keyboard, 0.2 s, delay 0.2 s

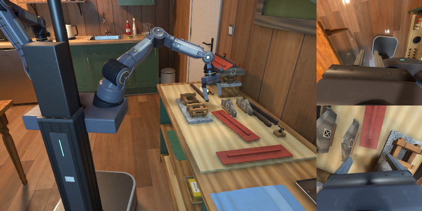R 313 499 1131, 17 96 -22, -81 0 -58, 105. L -717 327 1342, 0 100 0, 99 0 -10, 29. Base. Camera 610, -1 44 90, 100 1 0

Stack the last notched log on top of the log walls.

R> a9 f4 w33 k1 q8 l1
